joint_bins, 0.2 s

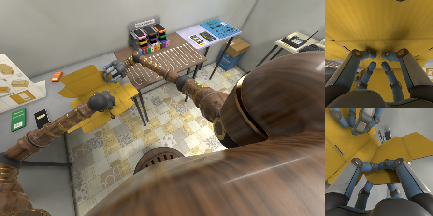R joints 23 52 -61 63 117 -69 -18, 786 89 913, -9 96 -25, 87 20 46, 2, tips 0 -11 170, 11 -4 170, 3 11 170, -11 6 171. L joints 50 63 -104 130 20 -95 40, 645 144 849, 64 10 -76, -64 62 -46, 28, tips 0 23 178, 23 0 178, 0 -25 179, -25 0 179. Torso joints 270. Base. Head -26 61. Camera 93 -31 1496, 43 -22 -87, -44 -90 0

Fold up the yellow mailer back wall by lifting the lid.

131 124 128 136 122 123 105 0 128 128 128 128 128 129 128 128 128 128 129 129 128 128 128 128 128 128 128 67 128 128 128 128 128 128 128 128 128 128 128 128 128 128 128 128 128 128
